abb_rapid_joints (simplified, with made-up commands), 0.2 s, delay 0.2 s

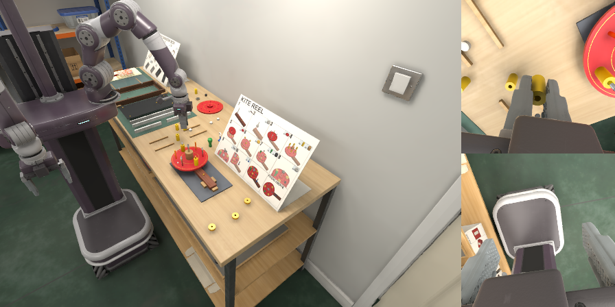R joints -17 16 33 116 0 14 18, 334 -104 100, 0 0 -100, 0 -100 0, 94. L joints 49 14 38 101 -1 26 3, 286 448 121, 0 1 -100, 77 -63 -1, 16. Torso joints 725. Base. Camera 1203 44 755, -62 46 -64, 59 81 0
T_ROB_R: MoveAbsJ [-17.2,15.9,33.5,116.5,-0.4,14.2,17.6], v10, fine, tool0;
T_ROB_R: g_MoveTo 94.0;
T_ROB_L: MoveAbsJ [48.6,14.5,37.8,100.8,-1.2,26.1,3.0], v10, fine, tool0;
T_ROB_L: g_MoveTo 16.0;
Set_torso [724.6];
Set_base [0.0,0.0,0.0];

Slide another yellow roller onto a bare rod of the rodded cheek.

T_ROB_R: MoveAbsJ [-17.2,15.9,33.5,116.5,-0.2,14.2,17.3], v10, fine, tool0;
T_ROB_L: MoveAbsJ [31.7,14.8,35.0,98.6,0.2,31.2,1.7], v400, fine, tool0;
T_ROB_L: g_MoveTo 0.0;
